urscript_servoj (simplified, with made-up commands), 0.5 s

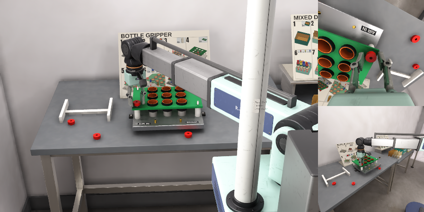R joints -35 90 159 159 0 -90 -168, 691 440 115, 0 0 -100, -38 93 0, 37. Torso joints 698. Camera -847 385 923, 88 -2 -48, -4 -100 -3
servoj([-0.6028, 1.5645, 0.159, 0.159, -0.0025, -1.5646, -2.9266])
rq_move(156)
set_torso([0.698])

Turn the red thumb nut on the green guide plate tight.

servoj([-0.6028, 1.5645, 0.159, 0.159, -0.0026, -1.5646, -2.9051])
rq_move(207)
